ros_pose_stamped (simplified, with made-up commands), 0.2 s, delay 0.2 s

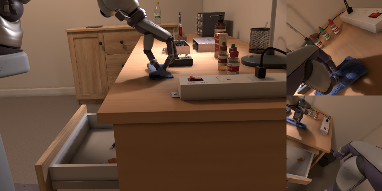R 477 137 960, 0 0 -100, 80 60 0, 106, tips 16 -12 136, 28 115 137, 5 116 138, -18 116 134. L 508 564 772, 0 0 -100, -62 -78 0, 1, tips 18 -48 131, 24 -65 135, 6 -65 135, -13 -69 134. Camera 1140 126 942, -81 48 -32, 52 85 -5
right_pose: {position: {x: 0.4771, y: 0.1373, z: 0.9598}, orientation: {x: -0.445, y: -0.896, z: 0.000, w: 0.000}}
right_gripper: {position: 0.1056}
right_thumb: {thumb_x: 0.0164, thumb_y: -0.0121, thumb_z: 0.1357}
right_index: {index_x: 0.0284, index_y: 0.1147, index_z: 0.1373}
right_middle: {middle_x: 0.0055, middle_y: 0.1158, middle_z: 0.1379}
right_ring: {ring_x: -0.0176, ring_y: 0.1158, ring_z: 0.1339}
left_pose: {position: {x: 0.5077, y: 0.5644, z: 0.7716}, orientation: {x: 0.944, y: -0.331, z: 0.003, w: 0.001}}
left_gripper: {position: 0.0006}
left_thumb: {thumb_x: 0.0181, thumb_y: -0.0478, thumb_z: 0.1315}
left_index: {index_x: 0.0237, index_y: -0.0650, index_z: 0.1355}
left_middle: {middle_x: 0.0055, middle_y: -0.0649, middle_z: 0.1348}
left_ring: {ring_x: -0.0134, ring_y: -0.0689, ring_z: 0.1340}

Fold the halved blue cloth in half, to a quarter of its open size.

left_pose: {position: {x: 0.5048, y: 0.5608, z: 0.7714}, orientation: {x: 0.944, y: -0.331, z: 0.003, w: 0.001}}
left_gripper: {position: 0.0002}
left_thumb: {thumb_x: 0.0202, thumb_y: -0.0663, thumb_z: 0.1240}
left_index: {index_x: 0.0227, index_y: -0.0501, index_z: 0.1309}
left_middle: {middle_x: 0.0055, middle_y: -0.0585, middle_z: 0.1339}
left_ring: {ring_x: -0.0133, ring_y: -0.0636, ring_z: 0.1340}
